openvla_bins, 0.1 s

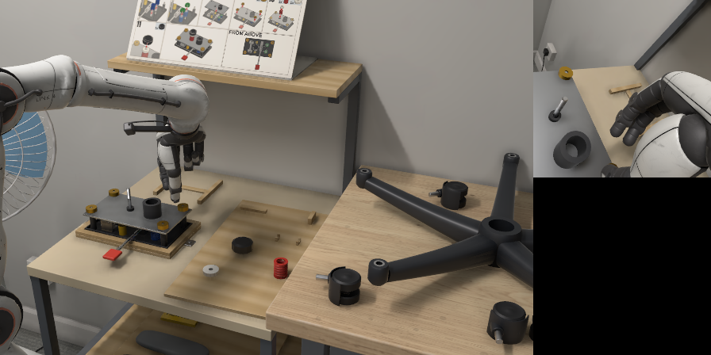R -214 24 1487, -1 90 45, -25 -43 87, 39, tips 22 37 176, 34 97 178, 9 96 178, -14 57 94, -30 56 85. Base. Camera 785, 1 -90 -44

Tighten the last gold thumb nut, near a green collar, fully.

132 134 129 128 127 127 72 128 128 128 128 128 128 128 128 128 128 128 128 128 128 128 128 128 128
